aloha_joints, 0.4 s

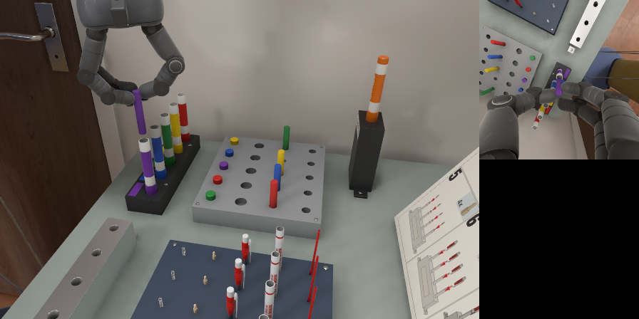R joints 127 25 -107 133 -68 23 12, 520 -34 169, 1 -1 -100, -100 -9 -1, 3, tips 0 -15 158, 15 12 160, -15 8 158. Torso joints 585. Camera 633 -598 418, 6 83 -55, 100 -8 -1
[2.211, 0.443, -1.868, 2.319, -1.181, 0.401, 0.204, 0.02, 0.000, -0.015, 0.158, 0.015, 0.012, 0.160, -0.015, 0.008, 0.158, 0.585]

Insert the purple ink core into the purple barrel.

[2.205, 0.440, -1.874, 2.319, -1.178, 0.399, 0.205, 0.00, 0.000, -0.011, 0.156, 0.015, 0.009, 0.159, -0.015, 0.009, 0.158, 0.585]
